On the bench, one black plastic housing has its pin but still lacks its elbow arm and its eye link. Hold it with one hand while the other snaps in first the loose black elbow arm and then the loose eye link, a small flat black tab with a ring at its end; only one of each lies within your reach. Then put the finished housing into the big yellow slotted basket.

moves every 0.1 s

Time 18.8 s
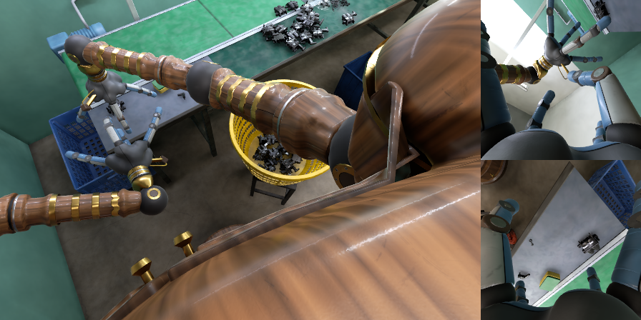C566 R377691392493600499452497588195t500390679i645500657m500609679r355500657e479612353 L399656347444500583500600500045t500533679i646500657m500468679r354500657e353605259

Re497512503 L501518500e499519500
R501499499e497512503 L501519500e499520500
Re497512503 L501520499e500521499
Re497511503 L502521499e500521499
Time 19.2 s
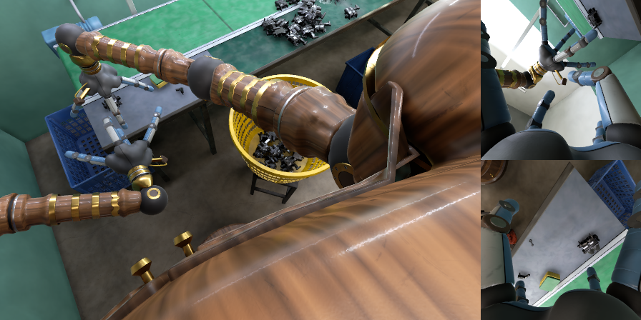C566 R377682392493600499452497588195t500390679i645500657m500609679r355500657e480610355 L399656347444500583500600500045t500533679i646500657m500468679r354500657e353605259

Re497510503 L502522500e500521500
Re496511503 L501522500e500521500
Re496512503 L501522500e500522499
Re496511503 L501522499e500522499
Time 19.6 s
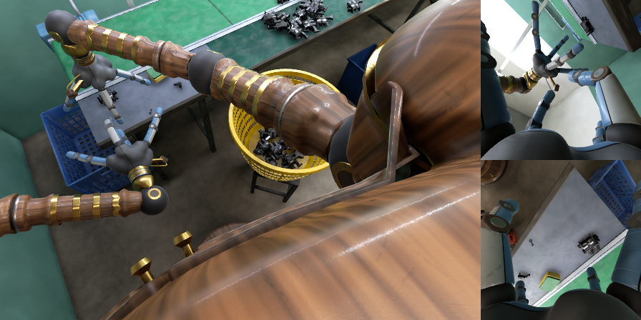C566 R376673392493600499452497588195t500390679i645500657m500609679r355500657e480608357 L399657347444500583500600500045t500533679i646500657m500468679r354500657e353606259

Re496510502 L501521499e500521499
Re496510502 L502519500e500520500
Re496510502 L502518500e499519500
Re496510502 L501519500e499519500
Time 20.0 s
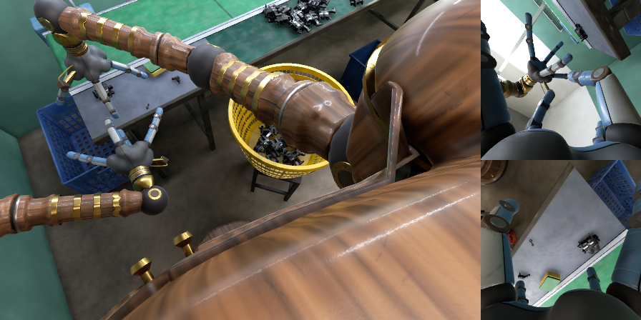C566 R376665392493600499452497588195t500390679i645500657m500609679r355500657e480605359 L399657347444500583500600500045t500533679i646500657m500468679r354500657e353606259

Re495510502 L501520499e499520500
Re495510502 L501520499e499521500
Re495510502 L501520500e500521500
Re495509502 L501519500e500520499
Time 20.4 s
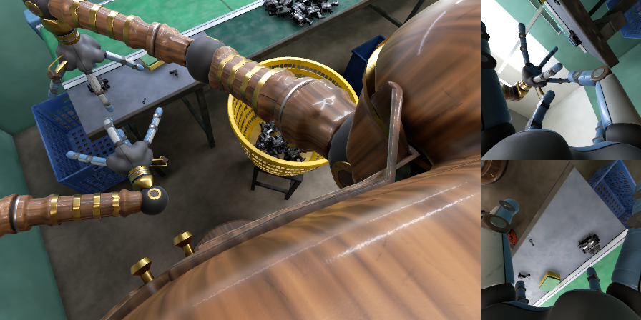C566 R376655392493600499452497588195t500390679i645500657m500609679r355500657e480601361 L399657347444500583500600500045t500533679i646500657m500468679r354500657e353606259

Re495509501 L502519500e500520499
Re495508501 L502518499e500519500
Re495508501 L501518499e500518500
Re495508501 L501517500e499518500
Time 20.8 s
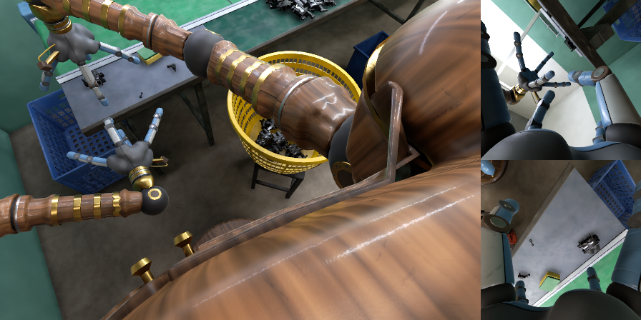C566 R376647392493600499452497588195t500390679i645500657m500609679r355500657e479598362 L399658347444500583500600500045t500533679i646500657m500468679r354500657e353606259

Re495508501 L501517500e499519500
Re495508501 L501517500e499518500
Re495508501 L501516499e499517500
Re495508501 L501514499e499517500
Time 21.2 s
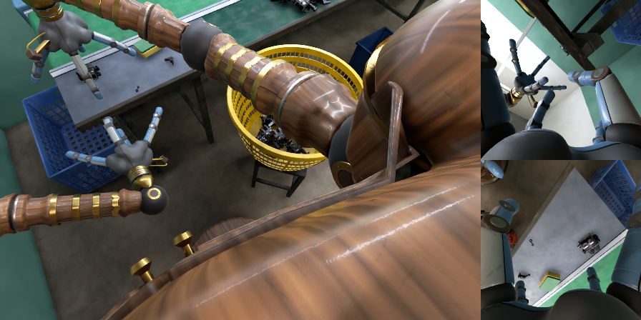C566 R376640392493600499452497588195t500390679i645500657m500609679r355500657e479595363 L399657347444500583500600500045t500533679i646500657m500468679r354500657e353607260

Re495507501 L501513500e499516500
Re495505500 L501512500e499513500
Re496503500 L501511500e500511500
Re496503499 L501510499e500510500
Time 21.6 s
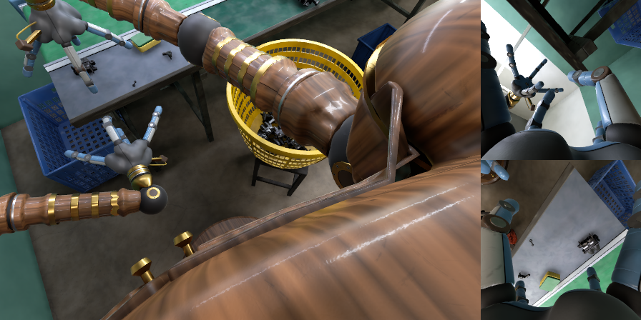C566 R376632392493600499452497588195t500390679i645500657m500609679r355500657e478591364 L399656348444500583500600500045t500533679i646500657m500468679r354500657e353605260

R502500500e496503499 L501509499e500509499
Re497502499 L501507500e500508499
Re497501499 L501505500e500506500
R501500499 L501504500e500505500
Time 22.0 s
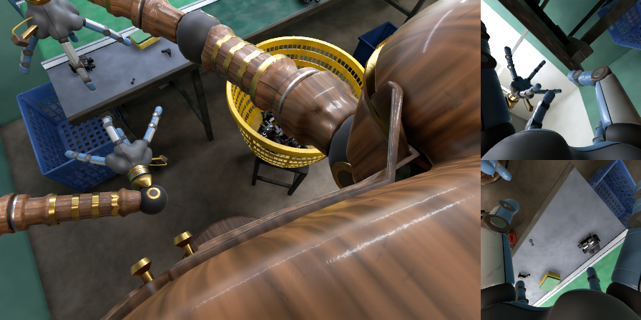C566 R376630392493600499452497588195t500390679i645500657m500609679r355500657e477590364 L399656347444500583500600500045t500533679i646500657m500468679r354500657e353606260

R501500499
L501501499
hold
hold
hold
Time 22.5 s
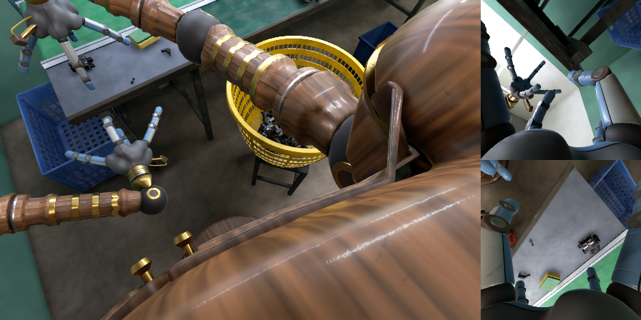C566 R376630392493600499452498588195t500390679i645500657m500609679r355500657e477590364 L399656347444500583500600500045t500533679i646500657m500468679r354500657e353606260

R499503502500499500500t500505500m500496500
R497506505501498501500t500510500m500490500
R494509507501496501500t500512500m500488500
R492512509501494502500t500510500m500489500
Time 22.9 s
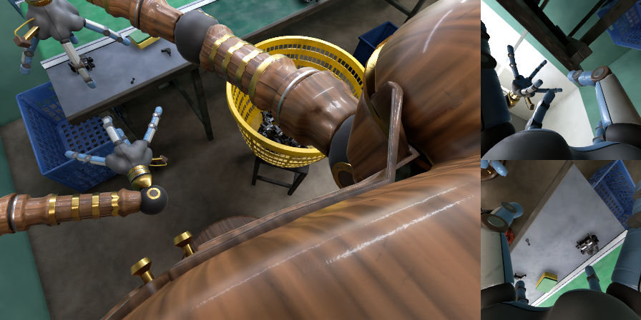C566 R375632394493600499449497586181t500400679i645500657m500600679r355500657e476589363 L399656347444500583500600500045t500533679i646500657m500468679r354500657e353606259

R491513510502493502500t500507500m500490500
R492513511502494502500t500505500m500496500
R492512511501494502500t500505500m500496500
R492512511501494502500t500496500i500500501m500497500r500500501
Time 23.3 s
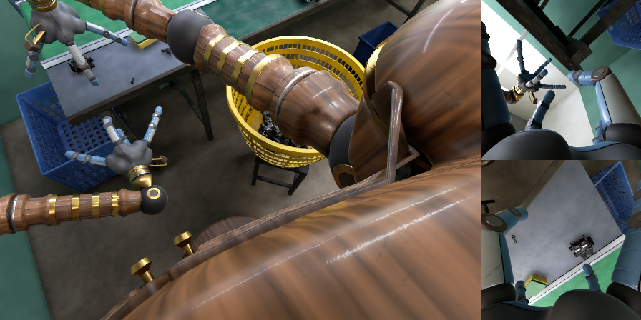C566 R370638399491600500441495581164t500408679i645500657m500592679r355500657e473587361 L399656347444500583500600500045t500533679i646500657m500468679r354500657e353606259

R492513510502494502500t500500501i497500503m500490501r503500503
R493515509502494502500t500501500i500500501m500499500r500500501
R495516506501496502500m500498500
R498517503501498502500t500507500i497500502m500495500r503500502
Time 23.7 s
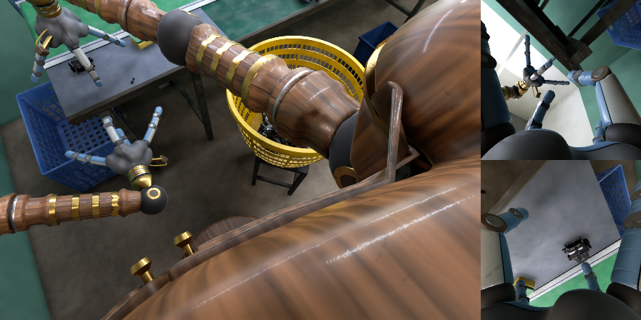C566 R366645403489599500435493575159t500409680i645500658m500587680r355500658e469586358 L399656347444500583500600500045t500533679i646500657m500468679r354500657e353606259

R500514501t500500499i501500499m500501500r499500499
R502509500t500500499m500503499
R502505499
R502505499m500504499
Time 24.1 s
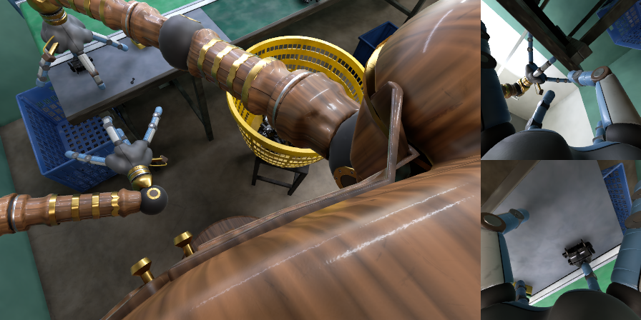C566 R366650403487599501434491575158t500410679i645500658m499588679r355500658e469588358 L399656347444500583500600500045t500533679i646500657m500468679r354500657e353606260

hold
hold
Rm501500501
Rm501499501 L501499500
